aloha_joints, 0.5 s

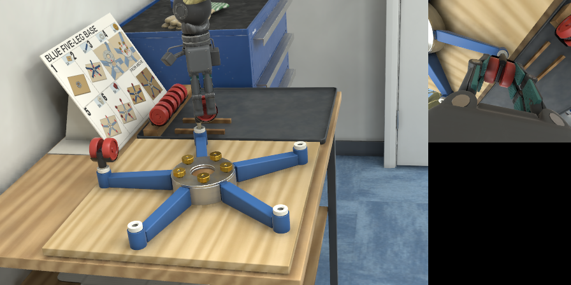R joints 132 -7 -15 99 27 -39 141, 770 -296 125, -1 2 -100, 21 -98 -2, 47. Torso joints 624. Base. Camera 481 1058 657, 18 -89 -42, -98 -15 -10
[2.309, -0.116, -0.265, 1.722, 0.469, -0.686, 2.457, 0.42, 0.624, 0.000, 0.000, 0.000]

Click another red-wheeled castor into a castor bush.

[2.293, -0.110, -0.264, 1.719, 0.472, -0.671, 2.452, 0.34, 0.624, 0.000, 0.000, 0.000]
